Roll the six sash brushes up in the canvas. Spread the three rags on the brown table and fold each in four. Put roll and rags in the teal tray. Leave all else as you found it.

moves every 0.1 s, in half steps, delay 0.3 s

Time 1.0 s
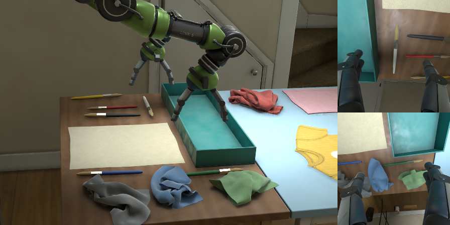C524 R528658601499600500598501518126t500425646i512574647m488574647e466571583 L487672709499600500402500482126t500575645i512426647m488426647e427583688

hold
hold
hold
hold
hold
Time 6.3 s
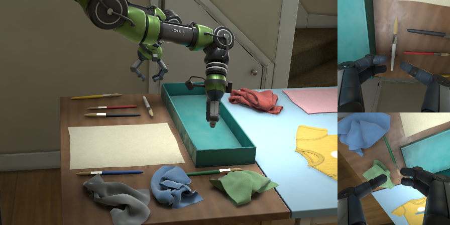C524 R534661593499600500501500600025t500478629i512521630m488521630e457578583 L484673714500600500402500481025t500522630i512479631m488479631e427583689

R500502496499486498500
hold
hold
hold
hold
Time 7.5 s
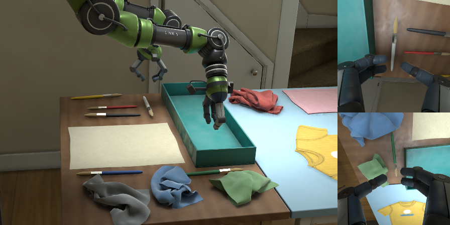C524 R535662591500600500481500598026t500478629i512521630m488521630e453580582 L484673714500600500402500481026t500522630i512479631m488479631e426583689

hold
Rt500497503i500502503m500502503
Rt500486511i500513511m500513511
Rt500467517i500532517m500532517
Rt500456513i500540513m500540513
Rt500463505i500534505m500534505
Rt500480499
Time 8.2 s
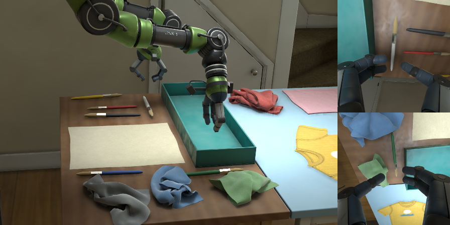C524 R535662591500600500481500598056t500463641i512535642m488535642e453580582 L484673714500600500402500481026t500522630i512479631m488479631e426583689

Rt500491498i500512498m500512498
Rt500497499
hold
R497504499 L497502499
R497516499e505514502 L497516499e503516501
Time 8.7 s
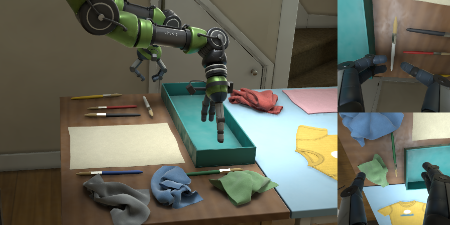C524 R535662591500600500481500598126t500425646i512572647m488572647e453580582 L484673714500600500402500481026t500522630i512479631m488479631e426583689

R497534499e505532502 L497534499e503534501
R497550499e507546501 L499552498e504548503
R499558498e508548502 L499558498e506548503
R499558498e508546502 L499558498e506548503
R499552498e505546502 L499552498e504548503
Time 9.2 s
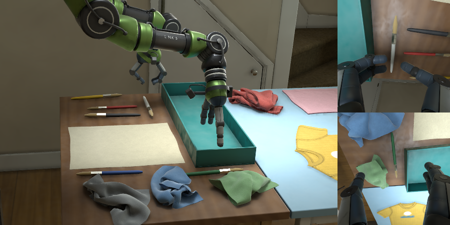C524 R535667591500600500481500598126t500425646i512574646m488574646e453585582 L483679714500600500402500481026t500522630i512479631m488479631e426588689

R497538499e502550499 L497538499e497552499
R497520499e500534500 L497520499e497536499
hold
hold
hold
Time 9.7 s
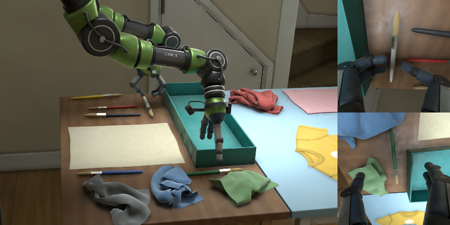C524 R535678591500600500481500598126t500425646i512574646m488574646e453596582 L483689714500600500402500481026t500522630i512479631m488479631e426599689

hold
R497500499t500504500i500495500m500495500
R495500498t500512500i500488500m500488500 L499500498
R492500498503500501500i500488500m500488500
R492500498t500510500i500489500m500489500 L499502498
R491502496503500501500t500510500i500489500m500489500
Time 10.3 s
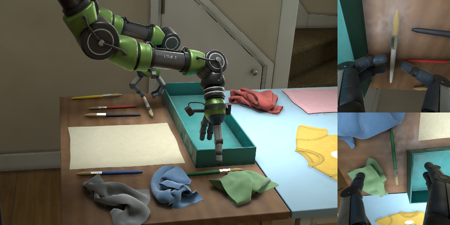C524 R535678591500600500481500598125t500428646i512570647m488570647e453596582 L484689714500600500402500481026t500522630i512479631m488479631e426599689

R489502497t500510500i500488500m500488500 L499502498
R489502497503500501500t500510500i500489500m500489500
R490500499t500510500i500489500m500489500 L499502498
R491502496t500510500i500488500m500488500 L497502499499498498500
R491502496t500510500i500488500m500488500 L496502497
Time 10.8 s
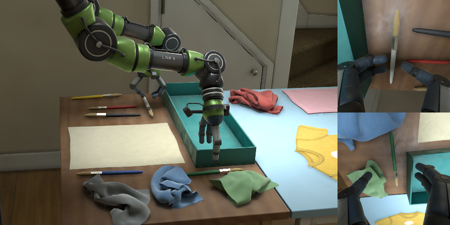C524 R533678591500600501481499598088t500446646i512551647m488551647e451598581 L484690714500600500402500481026t500522630i512479631m488479631e427599689

R489502497503500501500t500511500i500488500m500488500 L496502497
R489502497t500511500i500488500m500488500 L499502498
R489502497t500512500i500488500m500488500
R492500498502500499500t500513500i500488500m500488500 L499502498
R492500498t500512500i500494500m500494500
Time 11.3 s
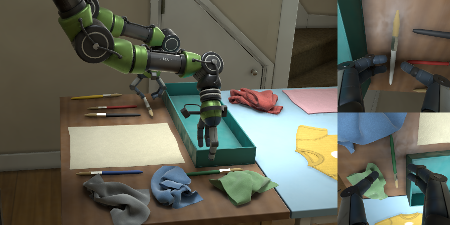C524 R531679591499600503481497598055t500461646i512534647m488534647e449599580 L484691713500600499402500480026t500522630i512479631m488479631e427599689

R489502497503500501500t500507500i500495500m500495500 L499502498
R489502497t500504498i500497499m500497499 L499502498
R489502497503500501500t500502500i500498500m500498500
R490500499t500501500 L499502498
R490502499
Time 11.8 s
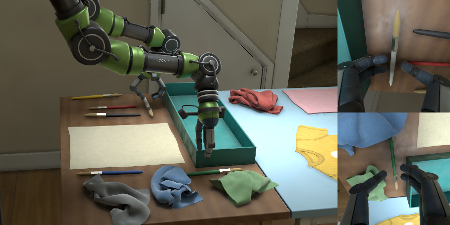C524 R530680590499600504481496598027t500477646i512521647m488521647e447600579 L484692713500600499402500480026t500522630i512479631m488479631e427599690

R490502499503500501500 L499502498
R489502497
R491502496 L499502498
R489502497
R490500499503500501500 L499502498
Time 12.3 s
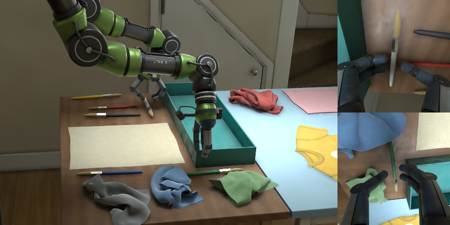C524 R528680590499600505481495598024t500479646i512520647m488520647e446600578 L484692713500600499402500480026t500522630i512479631m488479631e428599690

R490500499
R491500496 L499502498
R491502496502500499500
R491502496 L499502498
R489502497503500501500
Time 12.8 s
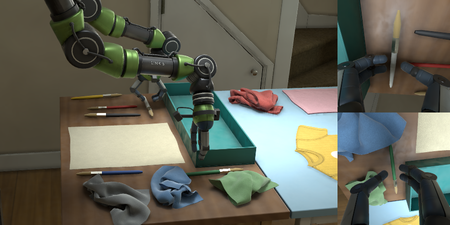C524 R526681590498600507481493598024t500479646i512520647m488520647e444601577 L484693713500600499402500480026t500522630i512479631m488479631e429598690

R489502497503500501500 L496502497
R489502497 L496502497
R492502498
R492500498503500501500 L499502498
R490500499 L499502498502500499500
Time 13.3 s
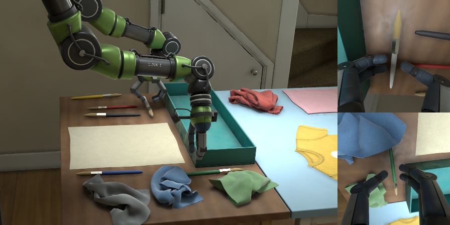C524 R524682589498600509481491598024t500479646i512520647m488520647e441602577 L484694713500600499402500480026t500522630i512479631m488479631e429598690

R489502497 L499502498
R491502496502500499500
R492502498
hold
hold
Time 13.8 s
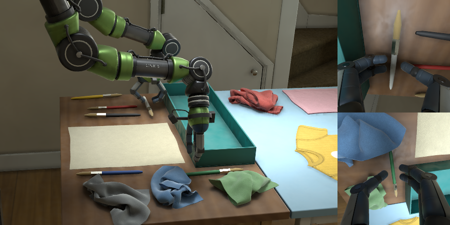C524 R522682589498599510481490598024t500479646i512520647m488520647e440603576 L484695713501600500402501480026t500522630i512479631m488479631e429598690

hold
R497502499 L499502498
R496508497 L499504498
R494516497503498501500 L499506498
R492522498 L497508499
R492524498 L498510501
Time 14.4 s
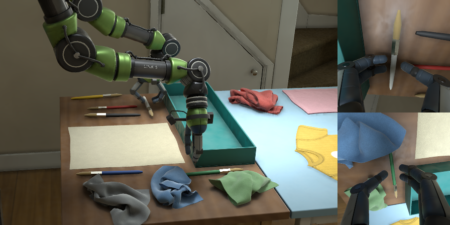C524 R522683589498599510481489598024t500479646i512520647m488520647e439603576 L484695713501600500402501480026t500522630i512479631m488479631e430598690

R495524498 L498510501
R495526498503500501500 L498510501
R497526499 L497510499
R495526498 L497510499
R496526500502498499500 L496510497498502501500
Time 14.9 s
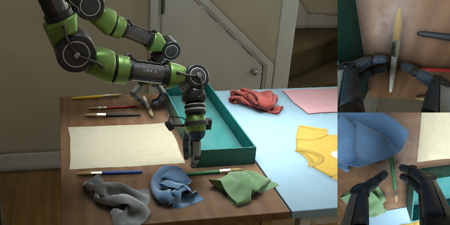C524 R520688588497599512480488597024t500479646i512520647m488520647e440603576 L484697713501600500402501480026t500522630i512479631m488479631e432597691

R496526500 L499510498
R497526499 L499510498
R497522499 L497508499
R499516498503500501500 L497506499
hold
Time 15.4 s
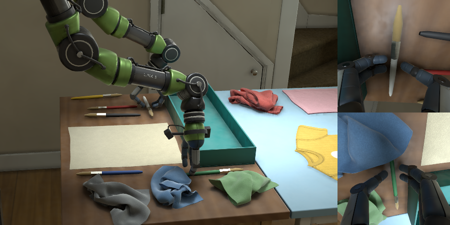C524 R520694589497599513479486597024t500479646i512520647m488520647e442602576 L484700713500600499402500481026t500522630i512479631m488479631e435594692

R497504499
hold
hold
Rt500504500i500494500m500494500 Lt500495500i500505500m500505500
hold
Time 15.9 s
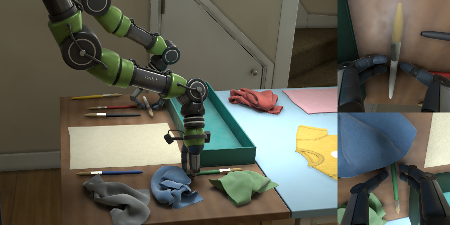C524 R520697588497599514480486597023t500480645i512520647m488520647e443602576 L484701713500600499402500481026t500522629i512479631m488479631e436594693

Rt500504500i500494500m500494500 Lt500495500i500505500m500505500
Rt500504501i500494500m500494500 Lt500495500i500505500m500505500
Rt500504501i500494500m500494500 Lt500495500i500505500m500505500
Rt500504501i500494500m500494500 Lt500495500i500505500m500505500
Rt500505500i500494500m500494500 Lt500499499i500501499m500501499
Rt500502499i500498499m500498499 Lt500498498i500502498m500502498
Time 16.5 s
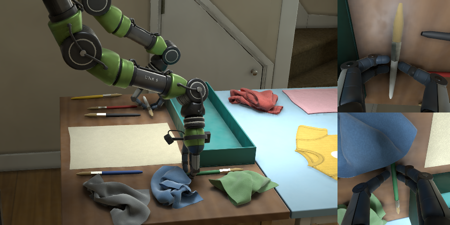C524 R520697588497599514480486597010t500485645i512512647m488512647e443602576 L484701713500600499402500481013t500515629i512485631m488486631e436594693

Rt500505498i500497498m500496498 Lt500496497i500503498m500503498
Rt500506497i500496497m500495497
Ri500495498m500494498
Rt500506498
hold
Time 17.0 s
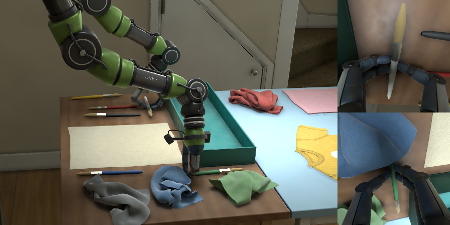C524 R520697588497599514479486597004t500488646i512508647m488509647e443602576 L484701713500600499402500481011t500514629i512486631m488487630e436594693

hold
R498498501 L497494499
R500494500 L497488499
R501488502 L497482499
R502482499 L496478497
